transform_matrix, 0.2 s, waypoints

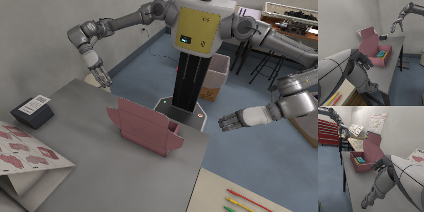R 551 -303 962, -13 40 -91, 70 69 21, 104, tips 9 -10 133, 25 112 135, 7 113 135, -12 111 132. L 549 302 961, -13 -40 -91, -69 69 -21, 54, tips 13 -16 134, 25 -86 136, 6 -86 135, -11 -86 131. Base. Camera 1051 182 1484, -63 -24 -74, -42 90 6
right matrix: -0.706 0.697 -0.127 0.551 0.605 0.687 0.403 -0.303 0.368 0.208 -0.906 0.962; gripper: 0.104; thumb: 0.009 -0.010 0.133; index: 0.025 0.112 0.135; middle: 0.007 0.113 0.135; ring: -0.012 0.111 0.132
left matrix: -0.709 -0.694 -0.125 0.549 -0.604 0.689 -0.402 0.302 0.365 -0.209 -0.907 0.961; gripper: 0.054; thumb: 0.013 -0.016 0.134; index: 0.025 -0.086 0.136; middle: 0.006 -0.086 0.135; ring: -0.011 -0.086 0.131
base: 0.000 0.000 0.000

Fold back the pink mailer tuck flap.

right matrix: -0.695 0.709 -0.121 0.551 0.617 0.675 0.405 -0.297 0.369 0.207 -0.906 0.961; gripper: 0.099; thumb: 0.010 -0.004 0.134; index: 0.025 0.106 0.136; middle: 0.007 0.108 0.135; ring: -0.012 0.105 0.132
left matrix: -0.703 -0.700 -0.123 0.552 -0.610 0.683 -0.403 0.298 0.366 -0.208 -0.907 0.965; gripper: 0.049; thumb: 0.014 -0.020 0.134; index: 0.025 -0.082 0.136; middle: 0.006 -0.082 0.135; ring: -0.011 -0.082 0.131
